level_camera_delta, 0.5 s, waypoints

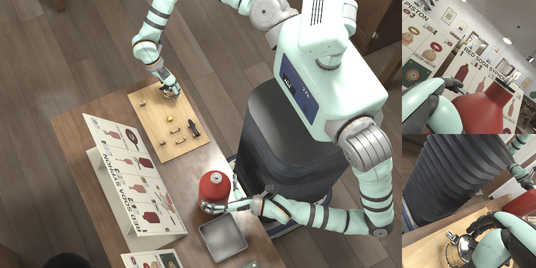R -83 1624 897, 0 100 1, 71 0 -71, 61, tips 12 2 104, 18 76 105, 4 76 105. L 79 1501 484, -66 9 75, 75 0 66, 81, tips 13 26 94, 18 -105 94, 3 -105 95. Base. Camera 1677, 2 91 40, 100 -2 0

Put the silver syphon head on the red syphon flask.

R500512500500500501496t500503500i500496500m500497500 L500500500t500500500i500500500m500500500 B500500500
